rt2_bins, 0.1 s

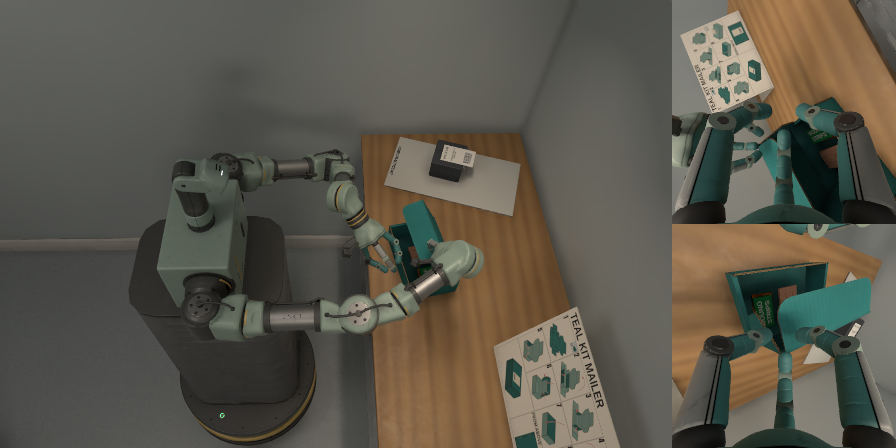R 648 -3 1070, -4 53 -85, 42 78 47, 29, tips 0 -24 147, 21 12 147, -16 11 144. L 515 -17 1060, 57 -54 -62, -73 0 -68, 32, tips 0 24 147, 21 -12 147, -21 -12 147. Base. Camera 344 -770 2356, 1 57 -82, 100 -2 0

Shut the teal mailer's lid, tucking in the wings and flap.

0 128 128 128 128 128 128 186 128 128 128 128 128 128 127 128 128 128 134 135 128 128 128 183 128 132 128 132 126 128 124 126 128 128 128 128
